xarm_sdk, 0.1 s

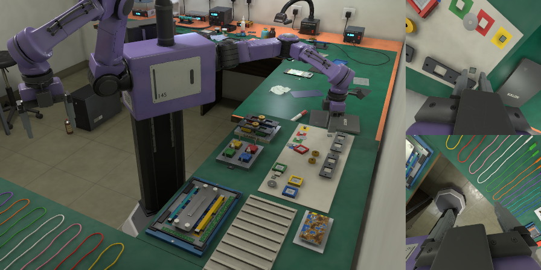R 365 -459 1090, 0 0 -100, 0 -100 0, 94. L 427 507 845, 0 0 -100, -83 55 0, 28. Base. Camera 1260 -489 1563, -75 40 -53, 47 88 -1
right.set_servo_cartesian([365.1, -459.2, 1089.7, -180.0, 0.0, 0.0])
right.set_gripper_position(850)
left.set_servo_cartesian([427.4, 507.3, 844.5, 179.9, 0.2, -123.6])
left.set_gripper_position(256)
base.move(0.0, 0.0, 0.0)

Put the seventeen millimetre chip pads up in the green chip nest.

right.set_servo_cartesian([365.1, -459.3, 1089.7, -180.0, 0.0, 0.0])
left.set_servo_cartesian([427.4, 506.0, 836.3, 179.9, 0.2, -123.6])
